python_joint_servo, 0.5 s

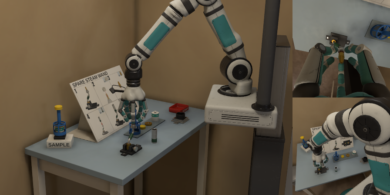R joints -19 19 121 0 40 167, 479 147 149, 0 0 -100, -85 -53 0, 42, tips 0 -29 146, 27 -9 147, 17 24 146, -17 23 147, -27 -9 147. Torso joints 698. Base. Camera 10 1860 814, 22 -93 -31, -97 -24 1
arm.servo_j([-0.335, 0.335, 2.107, 0.002, 0.700, 2.917])
arm.gripper.move(0.042)
arm.move_thumb(0.000, -0.029, 0.146)
arm.move_index(0.027, -0.009, 0.147)
arm.move_middle(0.017, 0.024, 0.146)
arm.move_ring(-0.017, 0.023, 0.147)
arm.move_little(-0.027, -0.009, 0.147)
torso.move(0.698)
base.move(0.000, 0.000, 0.000)

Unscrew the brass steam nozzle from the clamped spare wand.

arm.servo_j([-0.334, 0.336, 2.107, 0.003, 0.697, 2.916])
arm.gripper.move(0.032)
arm.move_thumb(0.000, -0.025, 0.146)
arm.move_index(0.022, -0.007, 0.147)
arm.move_middle(0.015, 0.020, 0.146)
arm.move_ring(-0.013, 0.019, 0.147)
arm.move_little(-0.022, -0.007, 0.147)
